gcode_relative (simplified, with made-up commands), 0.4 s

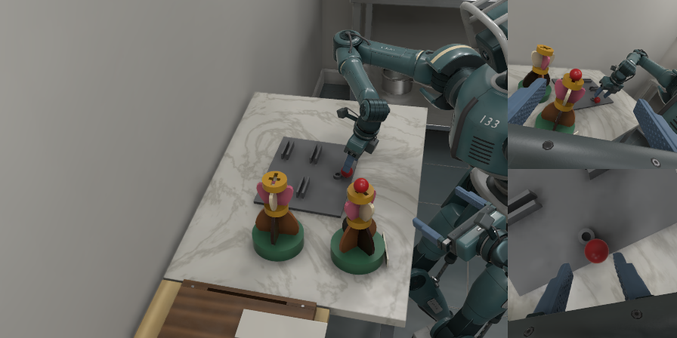R 344 -212 80, 19 -21 -96, -75 -66 -1, 52. L 360 256 318, 27 -96 -7, -94 -28 18, 110. Base. Camera 930 1029 1206, -18 -75 -64, -96 29 -7

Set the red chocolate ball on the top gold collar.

T1 G91 G1 X3.3 Y-11.0 Z-34.8
